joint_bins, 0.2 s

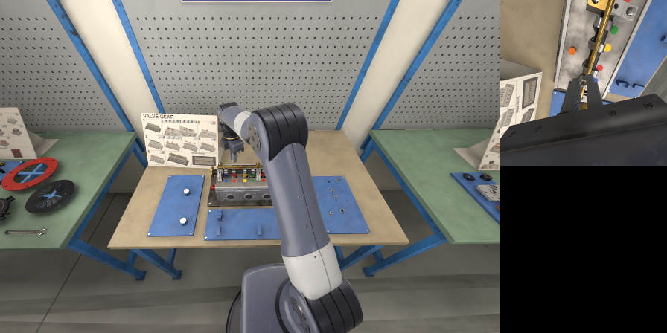R joints -23 50 58 0 72 -100, 581 228 210, -1 0 -100, -84 -55 1, 12. Torso joints 588. Base. Head 0 48. Camera 21 154 778, 67 0 -74, 0 -100 0

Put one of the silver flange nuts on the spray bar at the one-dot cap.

116 143 100 127 143 98 0 128 128 128 128 128 128
